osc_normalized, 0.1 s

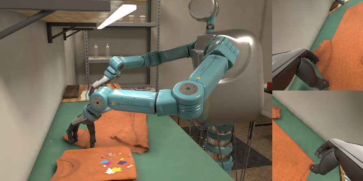R 653 4 69, -2 0 -100, 97 22 -2, 34, tips 15 23 124, 21 72 125, 4 72 125. L 601 401 18, 2 -1 -100, -94 35 -2, 70, tips 15 -5 124, 21 -89 125, 4 -90 125. Base. Camera 300 1142 414, 13 -96 -24, -99 -13 0

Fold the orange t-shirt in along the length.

[0.007, -0.012, -0.004, 0.001, -0.006, -0.010, 0.29, 0.000, 0.000, 0.000, 0.000, 0.000, 0.000, 0.000, 0.000, 0.000, 0.005, 0.020, 0.001, 0.000, 0.000, 0.000, -0.46, 0.000, 0.000, 0.000, 0.000, 0.000, 0.000, 0.000, 0.000, 0.000, 0.000, 0.000, 0.000]
